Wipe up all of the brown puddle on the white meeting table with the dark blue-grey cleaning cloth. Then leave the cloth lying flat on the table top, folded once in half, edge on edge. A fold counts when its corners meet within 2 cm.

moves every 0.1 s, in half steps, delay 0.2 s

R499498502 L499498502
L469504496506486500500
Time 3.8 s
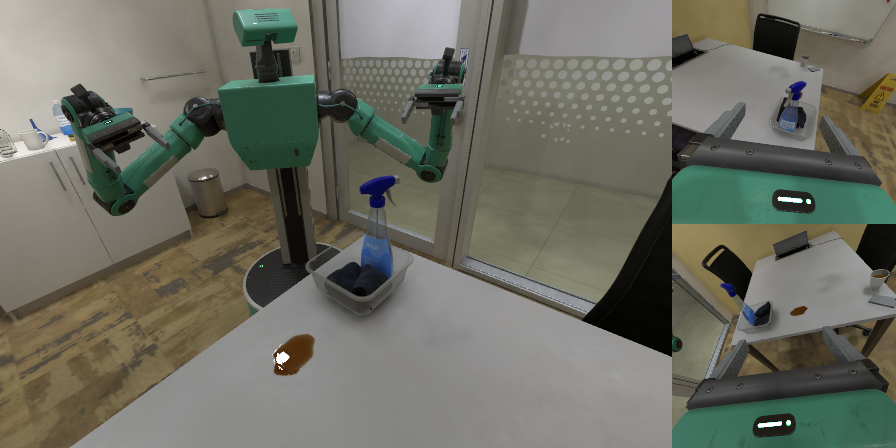C531 R389558427576543451440516421110e310610493 L554554456456537418412504548110e583617541

L424514490514464504500
L403518487516456503500e532446492
L413516489514462502500e535430478
L426516490512466503500e532420466
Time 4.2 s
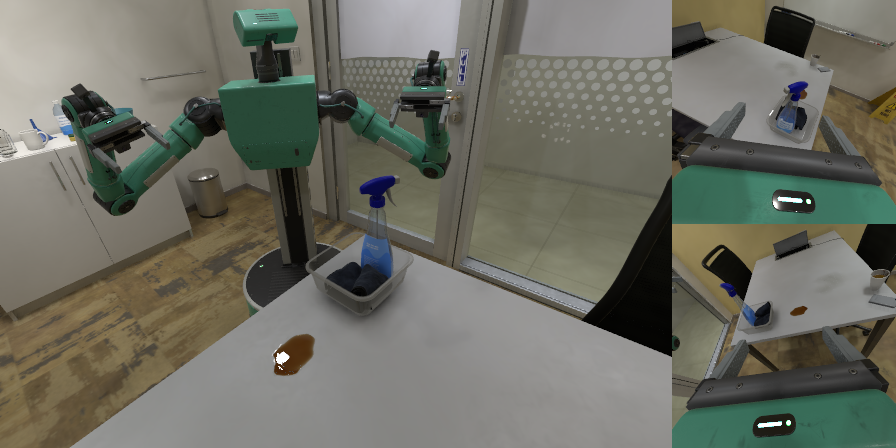C531 R389558427576543451440516421110e310610493 L541557453474544414404499529110e587611540

L431516493512468503500e520422443
R498498504 L435514494512470503500e489450402
L437512495512472503500e462476375
L438512493512472503500
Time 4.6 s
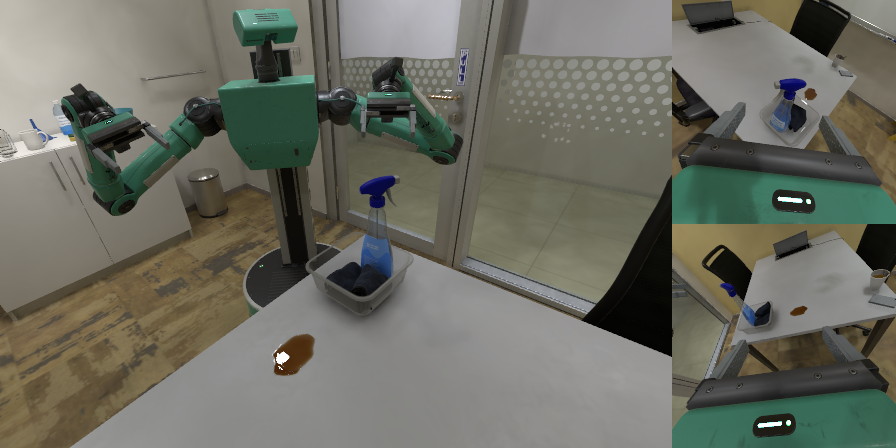C531 R389558427576543451440516421110e310610493 L526561451495551414400496504110e590596527

R499498502 L441508495510474502500
L445508496510476502500e455456405
L447508497510478502500e487412438
L451510499510478502500e502378460
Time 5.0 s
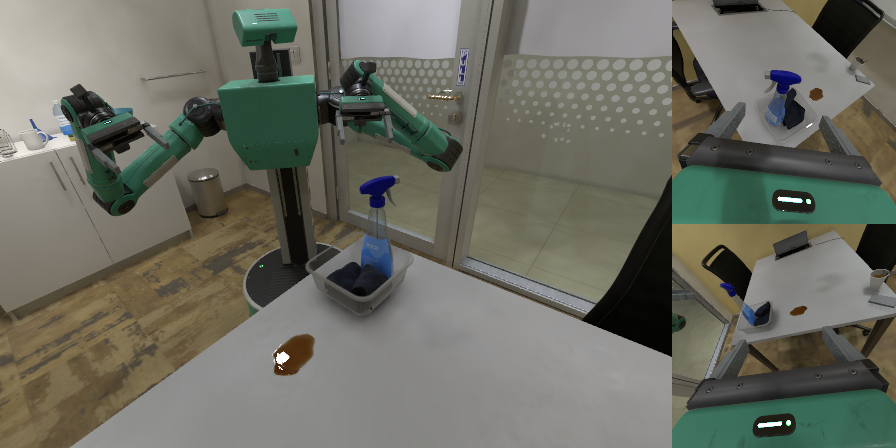C531 R388558427576543451440516421110e310610493 L513563449511558419402494483110e579590502

L452512499510478502500e494362467
Re499498502 L450516494512476503500e481362464
L449518492512472503500e463368458
L449518492512470503500e447384456
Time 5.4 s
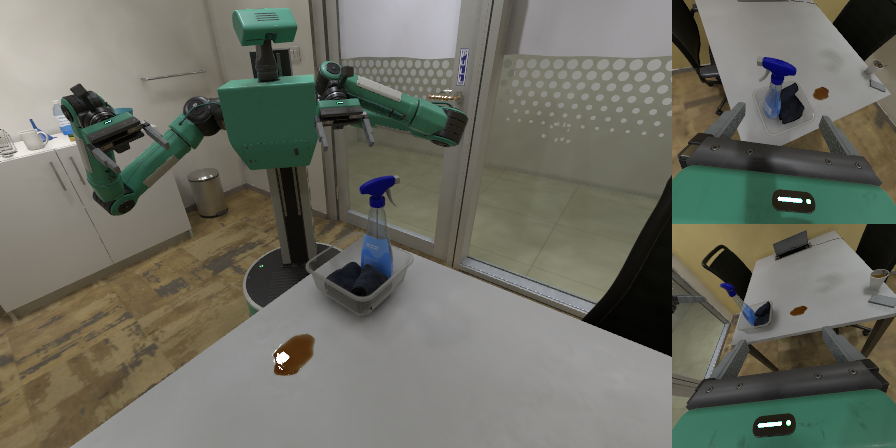C531 R388558427576543451440515421110e310609494 L502566448524563426406495465110e576561493

L446522488514466504500e427394452
L440536477520456504500e402406443
L442544467519444506491e392428441
L457542464509440508500e402448454
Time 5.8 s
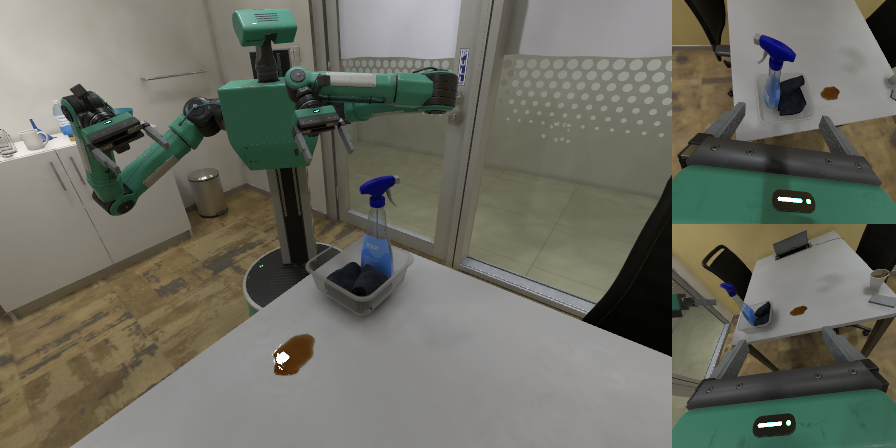C531 R389558427576543451440516421110e310610493 L490572444541571443420498440110e560537482

L474540465502438510489e419454470
L489540465500438511500e432456482
L495542461498438510491e436460486
L501544457498440510500e437466489
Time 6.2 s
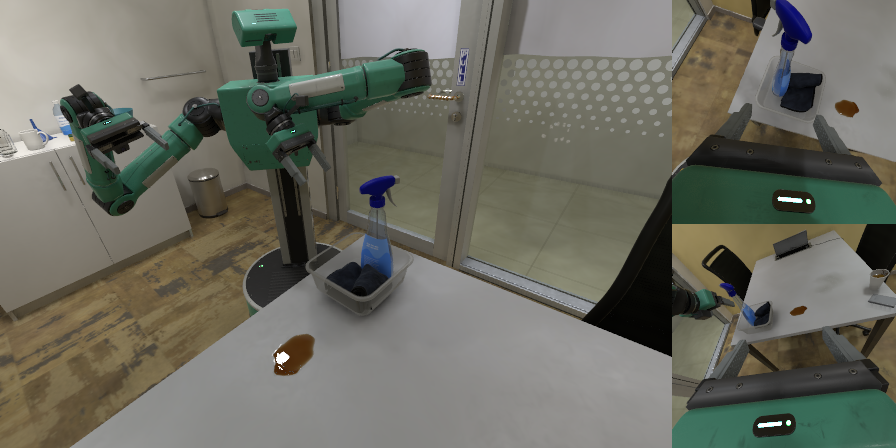C531 R388558427576543451440516421110e310610493 L483581436557577470456498410091e541526474

L505548452500440511491e437474489
L511550448500438511500e443492485
L514550447498438510491
L514552445498440510500
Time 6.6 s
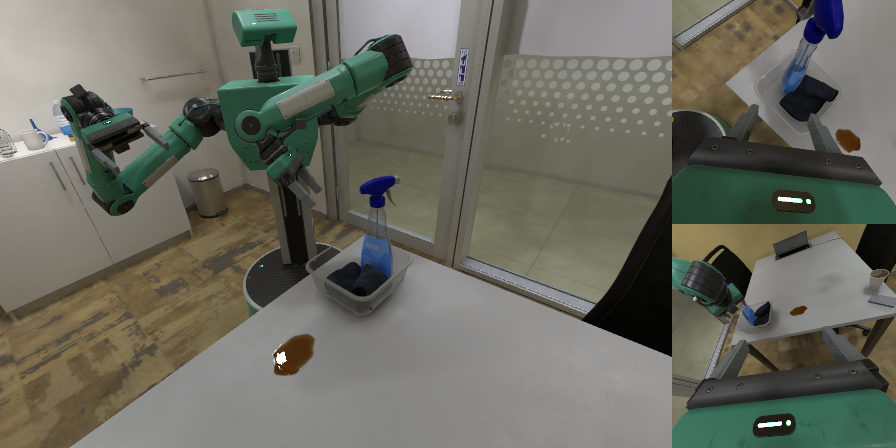C531 R388558427576543451440516421110e309610493 L484592425559581498502496400073e528521472

L513554445498440510490
L512552446499438508500
L510552446499438508491
L509554443499440508500
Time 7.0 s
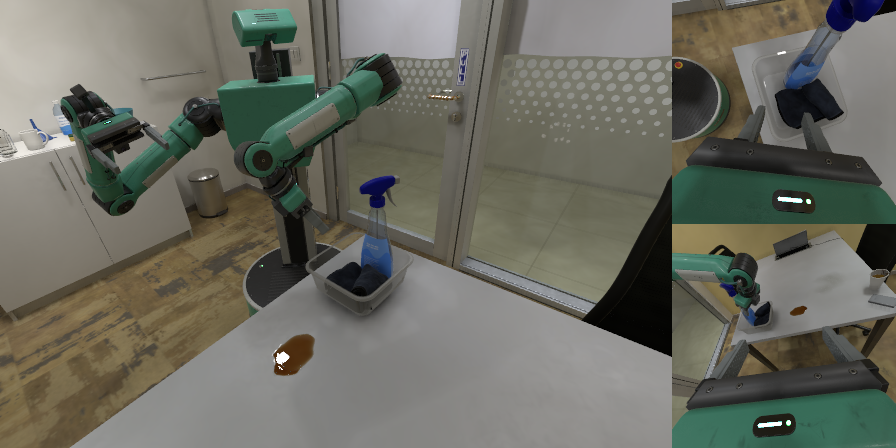C531 R388558427576543451440516421110e310610493 L486603412549584524547497412054e522533465

L507544453499450508500
L505522478498472504500
L503504497
hold
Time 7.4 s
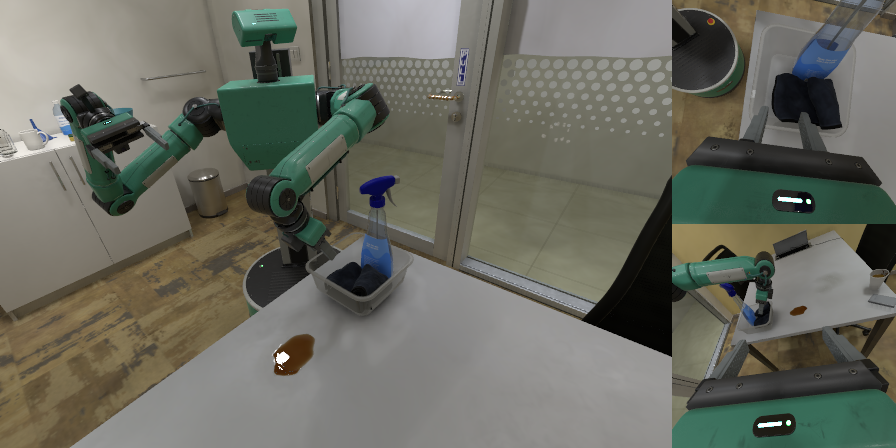C531 R388558427576543451440516421110e309610493 L488613403533586539575501434045e515546461

hold
hold
hold
L501496503
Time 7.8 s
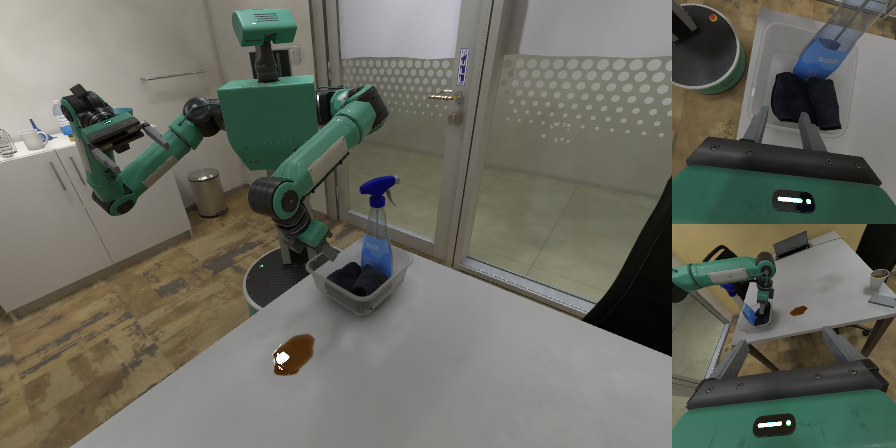C531 R388558427576543451440516421110e309610493 L487612403533586538575500434045e515546461

hold
hold
hold
L503528508489502511500e512470507
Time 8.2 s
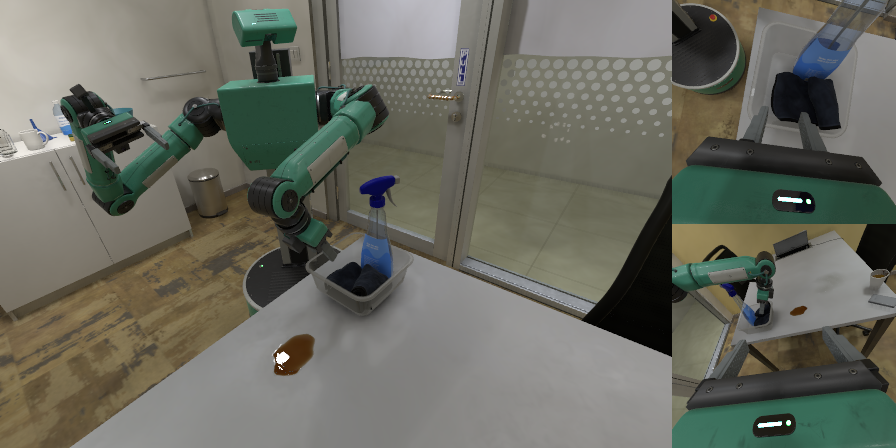C531 R388558427576543451440516421110e310610493 L487612403534586538575500434045e515546461

L503558514478502521500e519432517
L506566518475500522500e516432520
L505562513476498520500e513454516
L505552509486498513500e504484506
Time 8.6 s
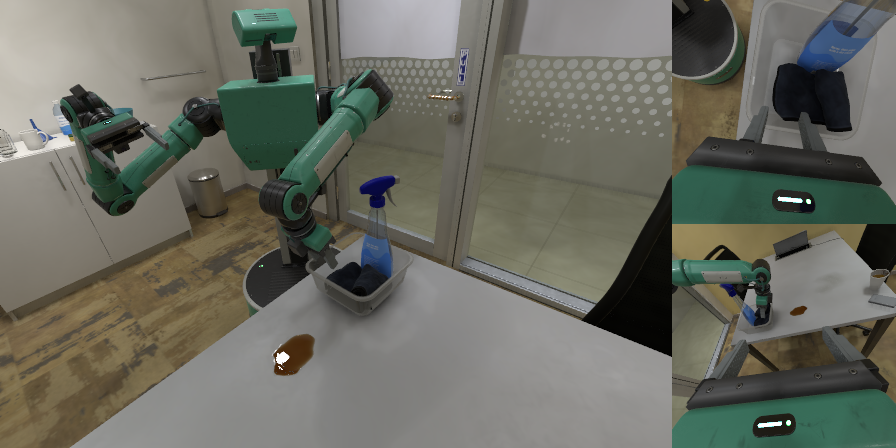C531 R388558427576543451440516421110e309610493 L487622405524593526574500433045e518534464

L504540506e495508496
L500536504e492522492
L501536503e493528491
L501534503e493528491
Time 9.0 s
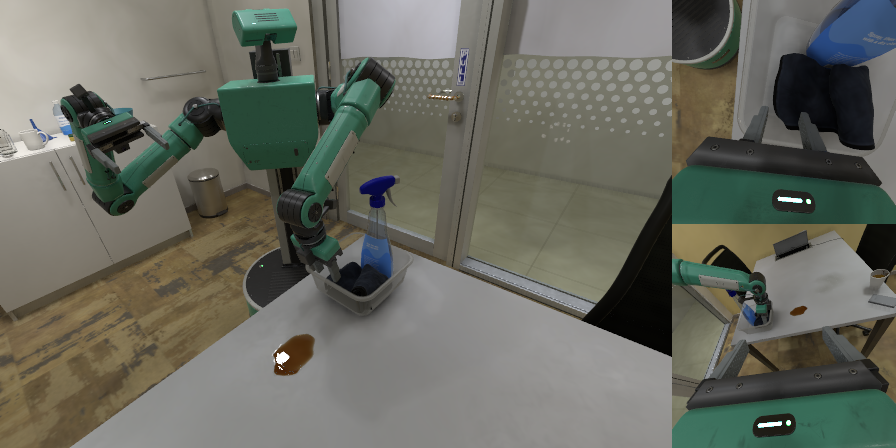C531 R388558427576543451440516421110e310610493 L488633406518596521575500434045e519533465

L501532503e492526492
L501520503
hold
hold
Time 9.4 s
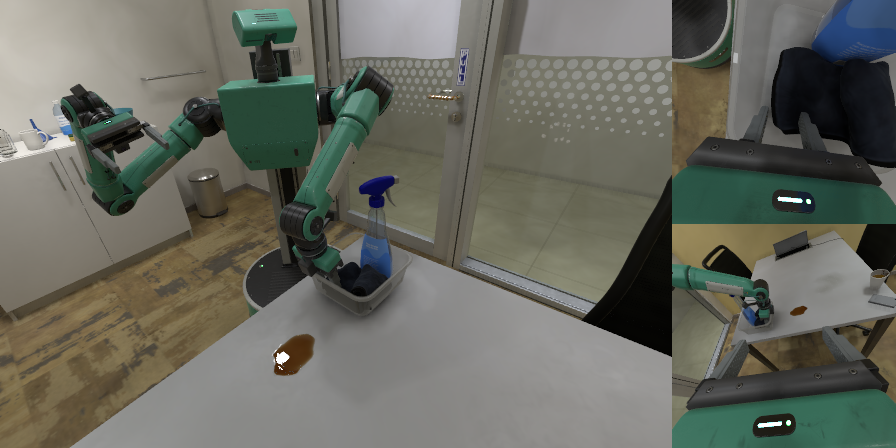C531 R388558427576543451440516421110e310610493 L488639406518596521575500434045e518537463

hold
L502500501
hold
L501502503
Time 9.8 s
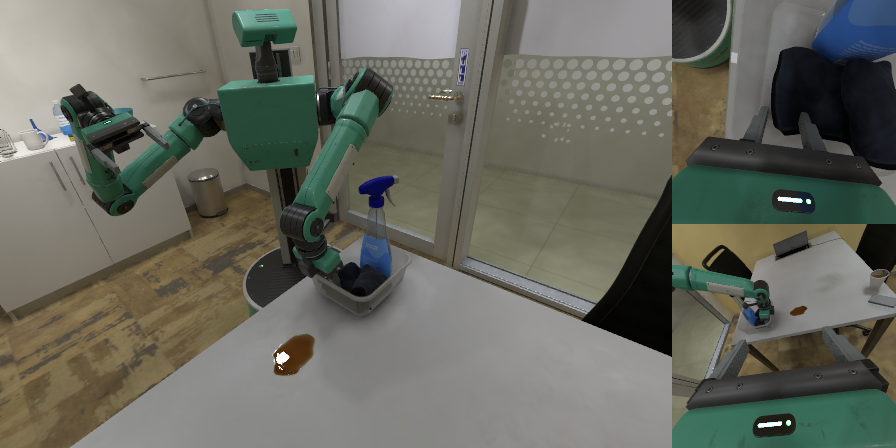C531 R388558427576543451440516421110e310610493 L488639406518596520575500434045e518537463

hold
L504500500
L506500496498502499500
L509500493497502497490
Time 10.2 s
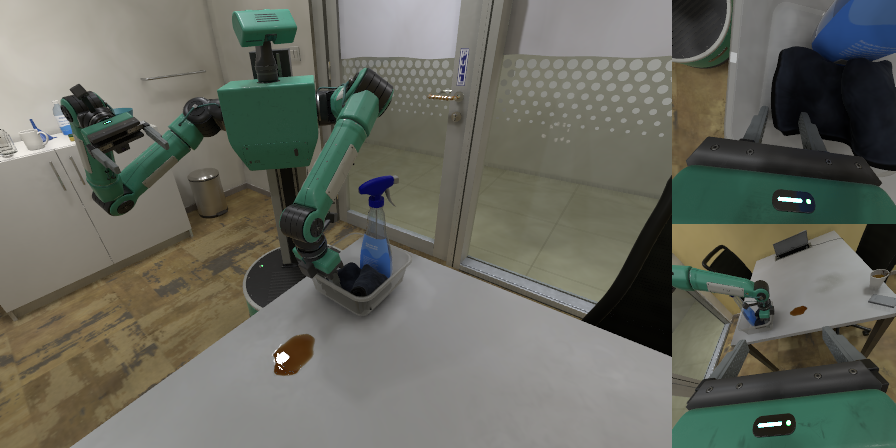C531 R388558427576543451440516421110e310610493 L488639406518596520575500434045e518537463

L511500494495502496500
L511500494495502496490
L511500494497502497500
L512500492497502497490
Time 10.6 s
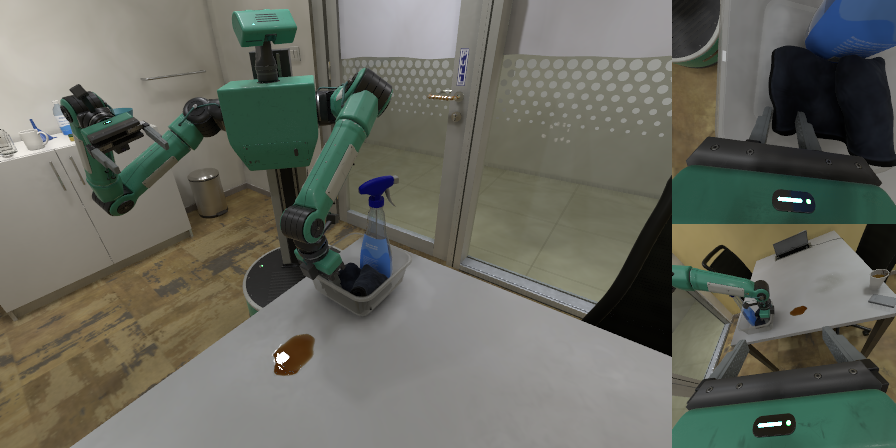C531 R388558427576543451440516421110e310610493 L490640404521596518574496433025e517537463

L512500492497502497500
L509500495496502498492
L504500500498502499492
hold
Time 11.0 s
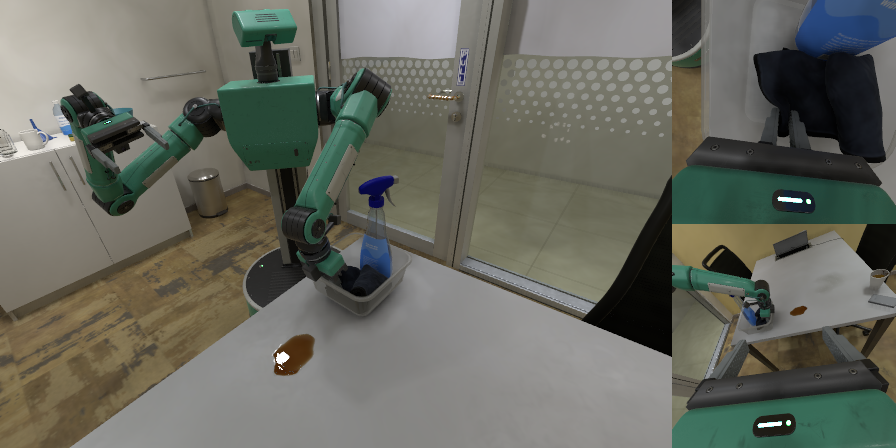C531 R388558427576543451440516421110e310610493 L492640402523596515573493432009e517537463

L501502503
hold
hold
hold
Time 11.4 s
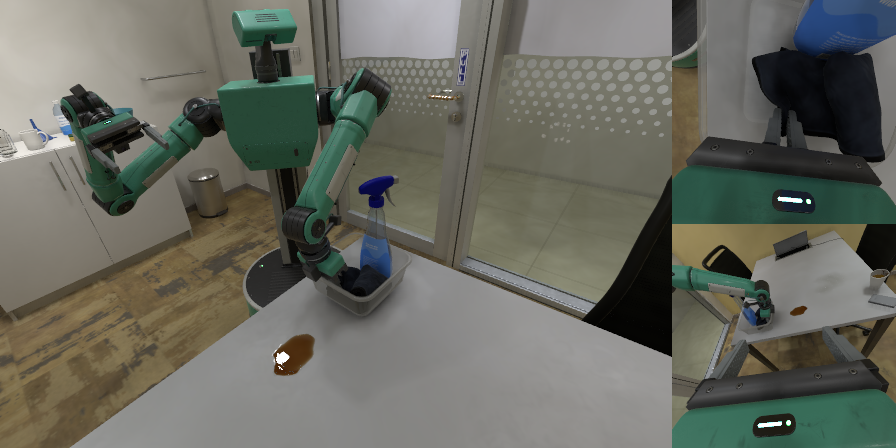C531 R388558427576543451440516421110e310610493 L492640402524596515572493431009e517537463

hold
hold
hold
hold
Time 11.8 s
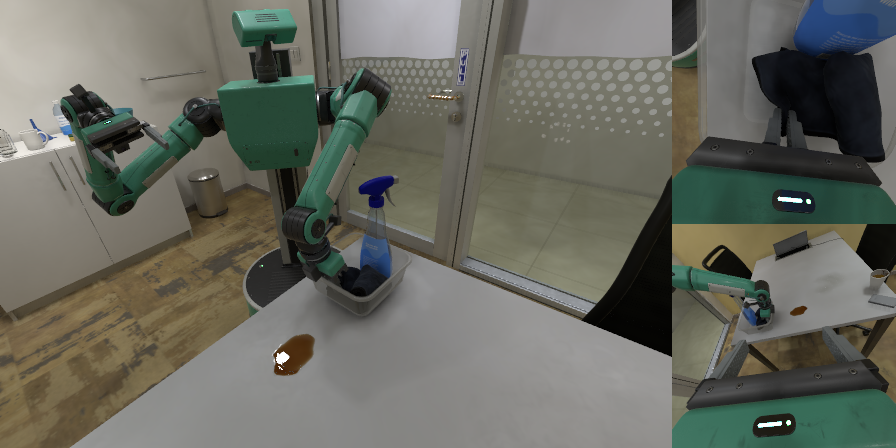C531 R388558427576543451440516421110e310610493 L492640402524596515572493431009e517537463

hold
hold
hold
L501502503
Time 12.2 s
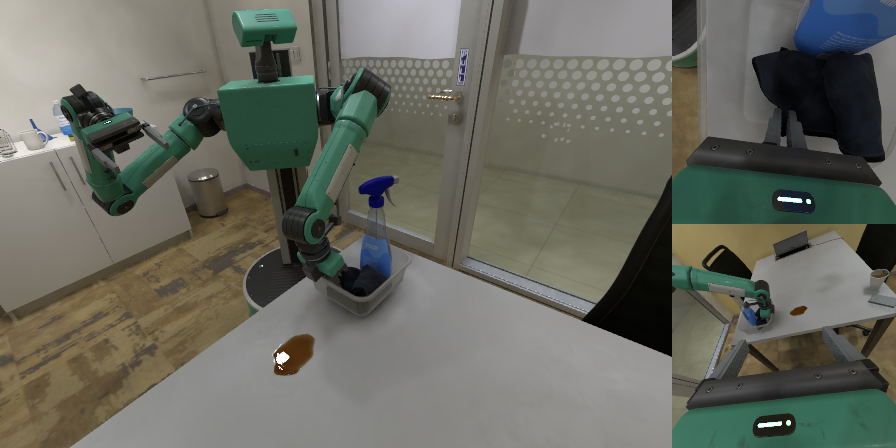C531 R388558427576543451440516421110e310610493 L492640402524596515572493431009e517537463

hold
hold
hold
hold
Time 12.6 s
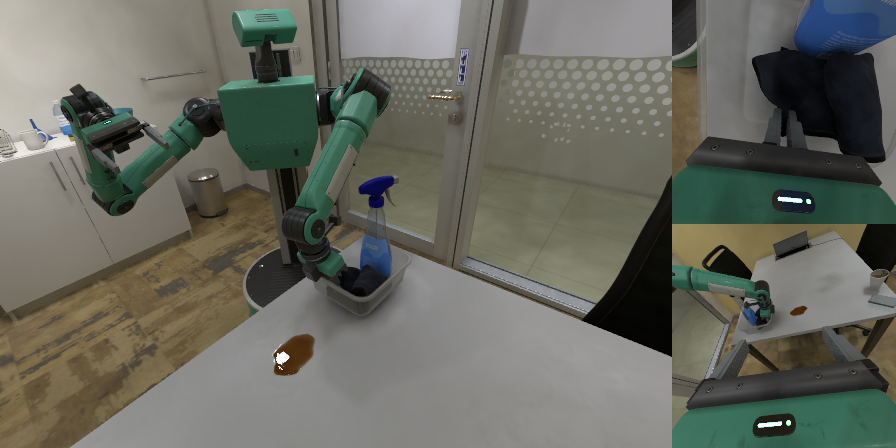C531 R388558427576543451440516421110e310610493 L492640402524596515572493431009e517537463

hold
hold
hold
hold
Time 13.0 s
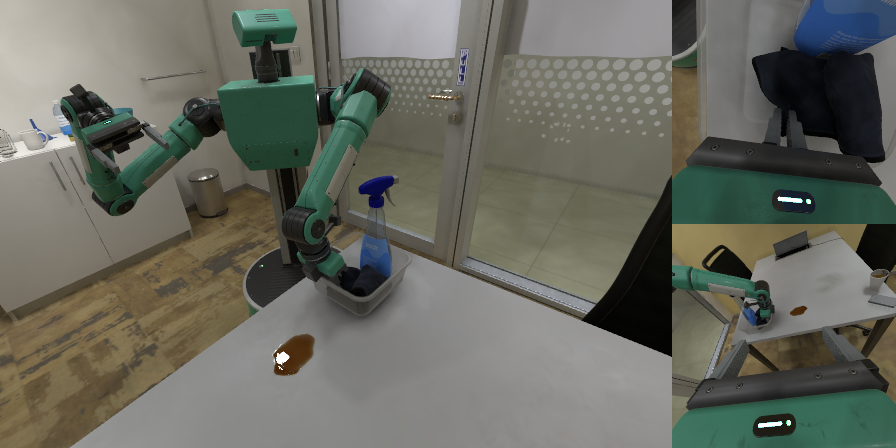C531 R388558427576543451440516421110e310610493 L492640402524596515572493431009e517537463

hold
hold
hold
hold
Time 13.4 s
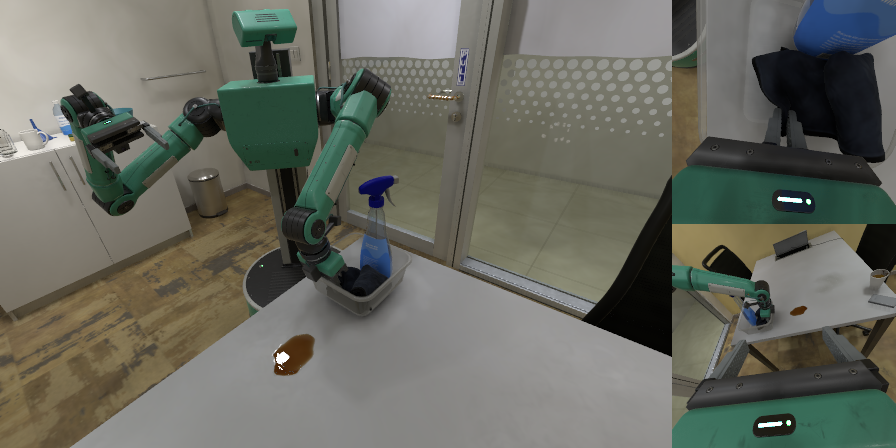C531 R388558427576543451440516421110e310610493 L492640402524596515572493431009e517537463

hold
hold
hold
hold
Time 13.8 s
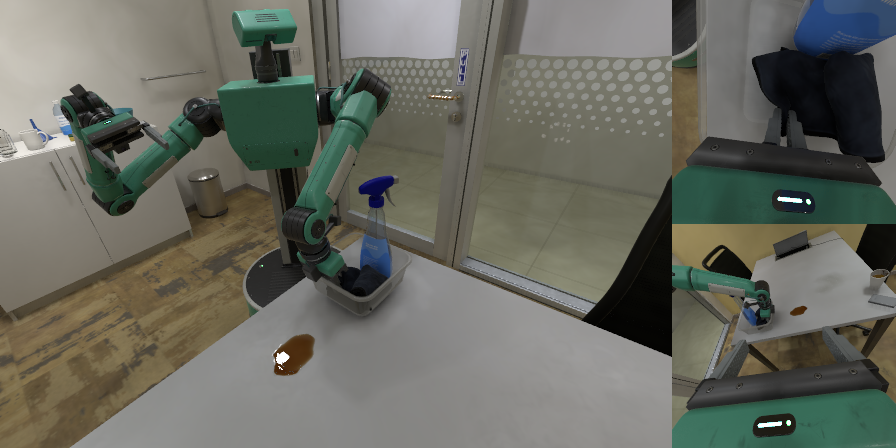C531 R388558427576543451440516421110e310610493 L492640402524596515572493431009e517537463

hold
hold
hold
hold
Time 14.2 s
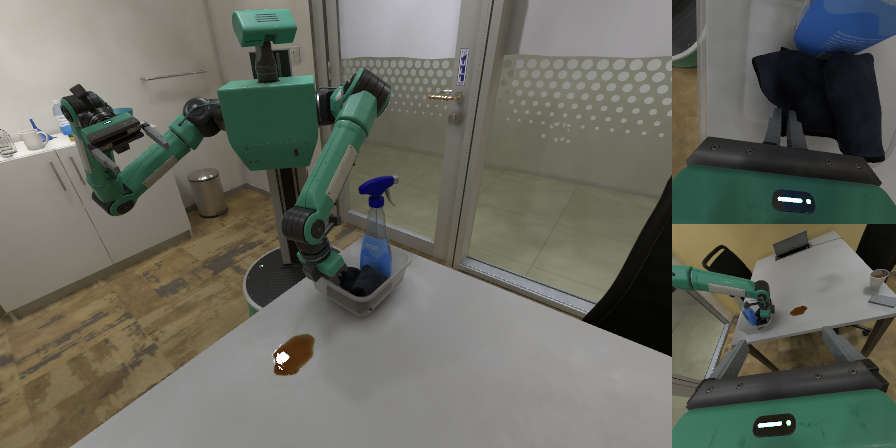C531 R388558427576543451440516421110e310610493 L492640402524596515572493431009e517537463

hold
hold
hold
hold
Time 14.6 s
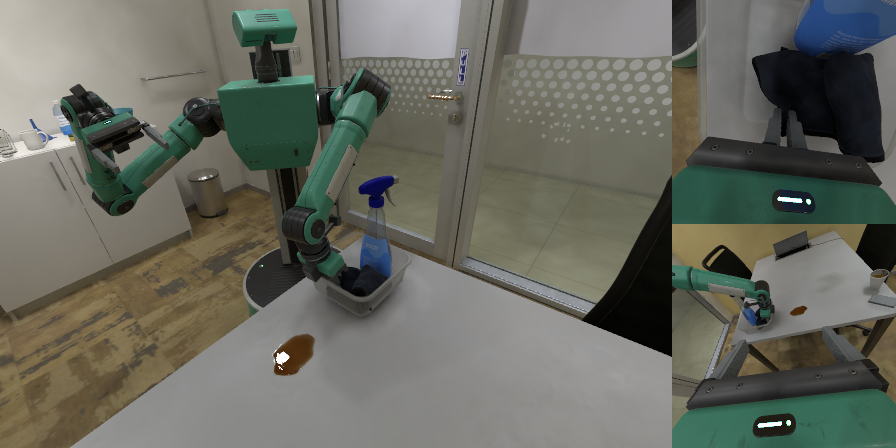C531 R388558427576543451440516421110e310610493 L492640402524596515572493431009e517537463

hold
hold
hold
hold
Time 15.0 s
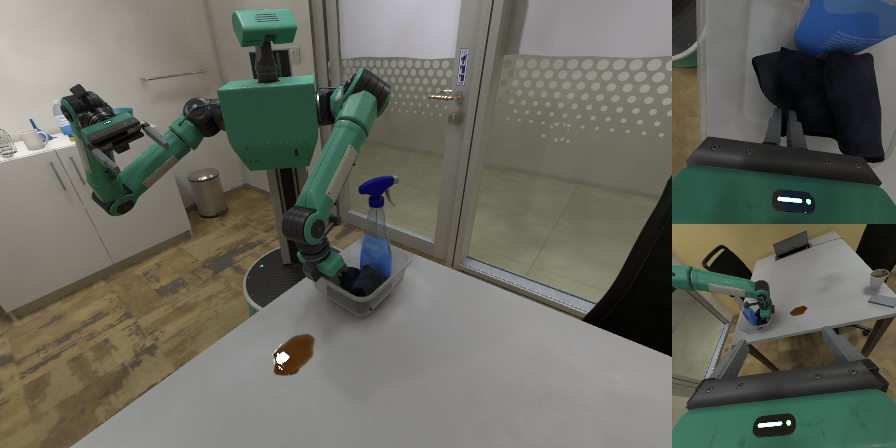C531 R388558427576543451440516421110e310610493 L492640402524596515572493431009e517537463

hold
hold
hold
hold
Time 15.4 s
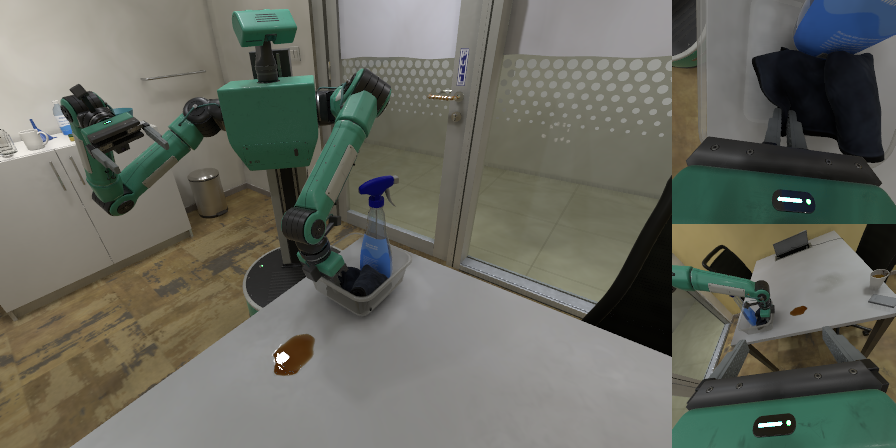C531 R388558427576543451440516421110e310610493 L492640402524596515572493431009e517537463

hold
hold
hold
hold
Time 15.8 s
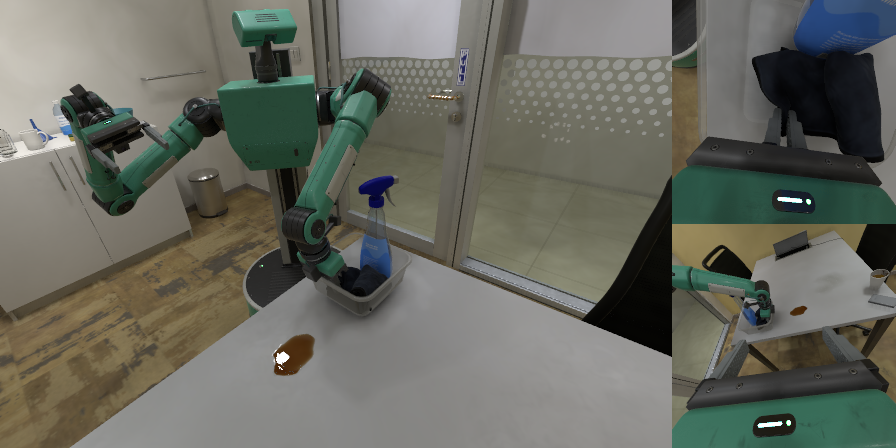C531 R388558427576543451440516421110e310610493 L492640402524596515572493431009e517537463

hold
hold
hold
L500462496507502499500e507512499
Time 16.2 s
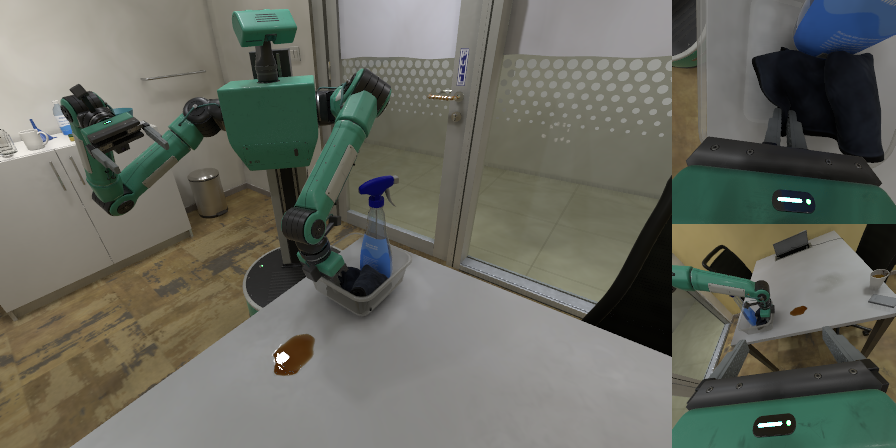C531 R388558427576543451440516421110e310610493 L492640402524596515572493431009e517537463

L498420490513504495500e512518497
L497402486516504494500e504520495
L498398488516504494500e486506496
L498396488515508495500
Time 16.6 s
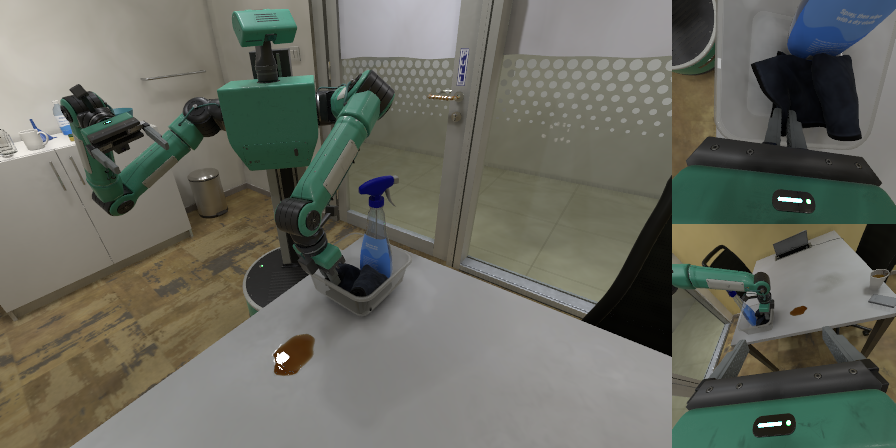C531 R388558427576543451440516421110e309610493 L491627400527594522571496429008e519539463

L498392488513516495500
L500386489507528494500
L500382489503540497500
L503380488501546498500
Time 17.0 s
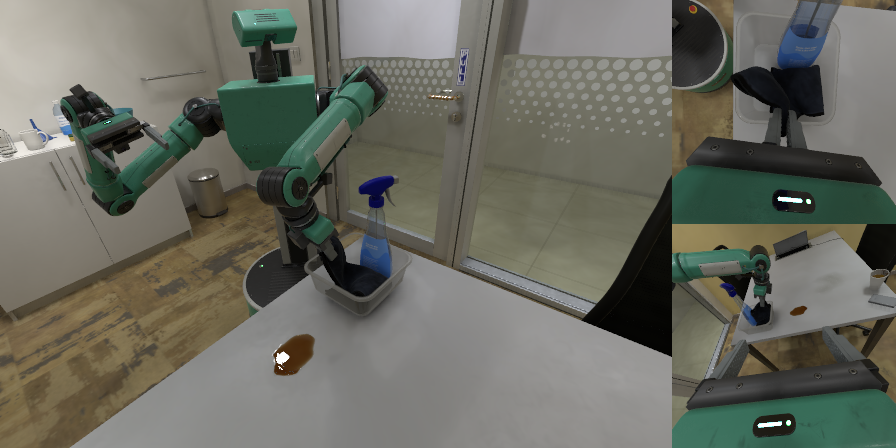C531 R388558427576543451440516421110e309610493 L491604397534590526561500421008e513533464

L500382489502546496500
L495380485502546496500
L489384480502550496500
L483400478500556496500
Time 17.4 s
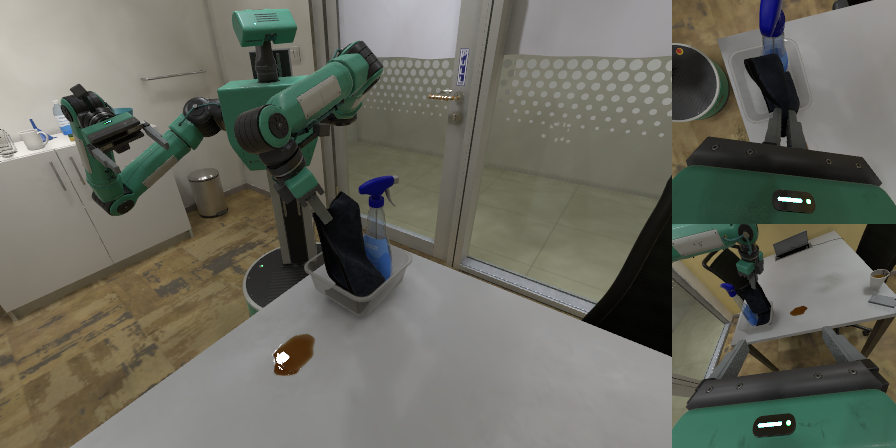C531 R388558427576543451440516421110e310610493 L490578393542590514530500405008e511520468

L479418474498560495500
L476430470499564493500
L471436466499566493500
L465440465499568493500e479476513
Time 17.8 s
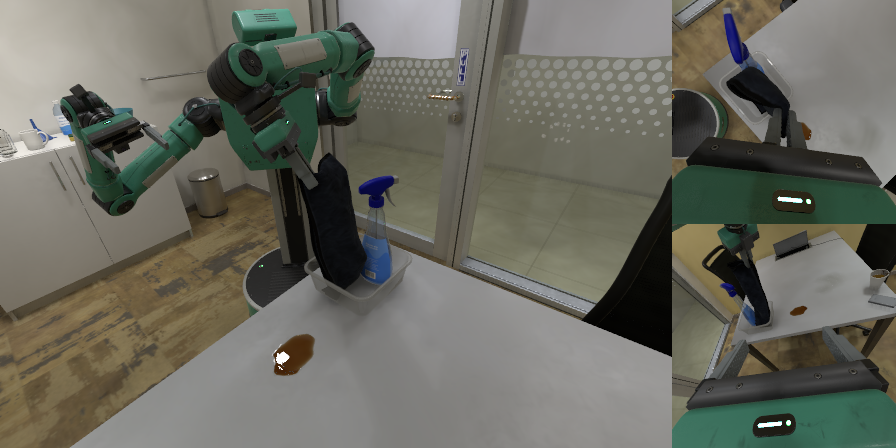C531 R388558427576543451440516421110e310610493 L485559387547588493486499401008e506512472

L461444464497568492500
L460454461496566494500
L457464458496566494500
L448478450496566494500
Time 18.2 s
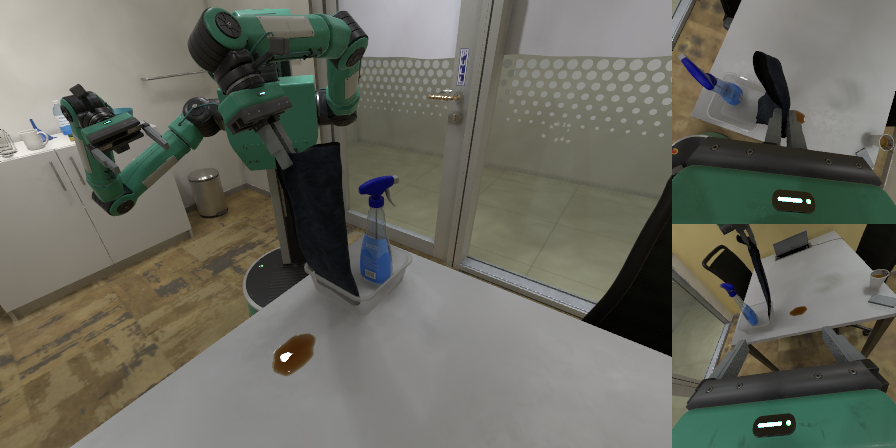C531 R388558427576543451440516421110e310610493 L477547379542585468440500420008e504507475

L436490445493564495500
L431506438491562496500
L427518437490560498500
L429526437490560498500
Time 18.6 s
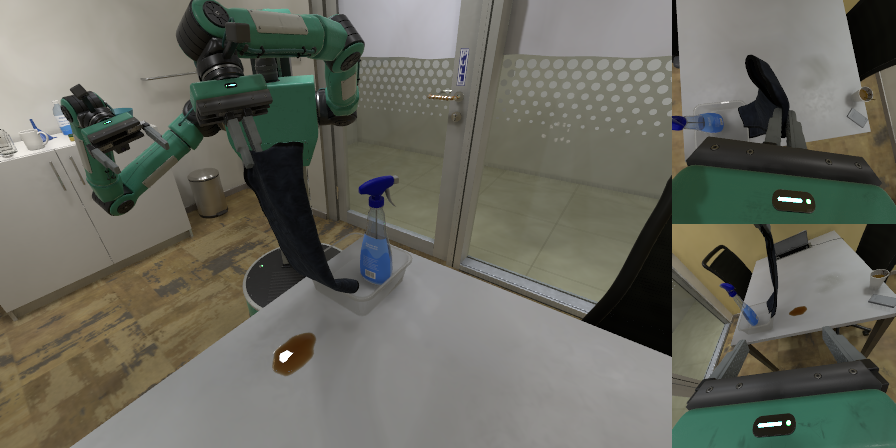C531 R388558427576543451440516421110e310610493 L463545366525582448410500457008e500511473

L434528441490556498500
L458518465492534499500
L487506490496512500500
hold
